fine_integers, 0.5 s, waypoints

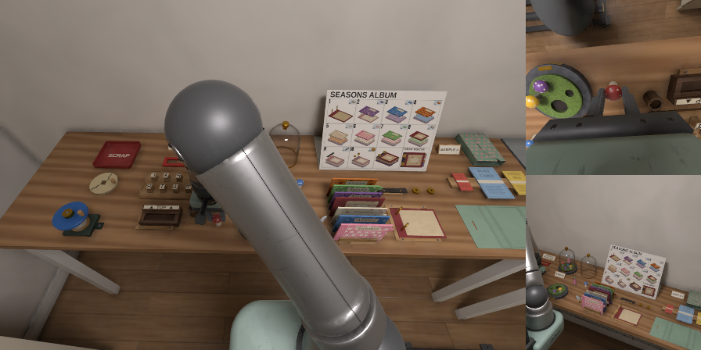R 392 295 70, 0 0 -100, 2 100 0, 30. Base. Head 0 52. Camera 8 150 767, 62 0 -78, 0 -100 0
39185,29487,6964,-388,-31401,-49,3046,0,0,0,-5,9000

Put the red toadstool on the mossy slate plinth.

39689,21080,10616,-388,-31385,-23,2063,1,11,-1,-19,8999
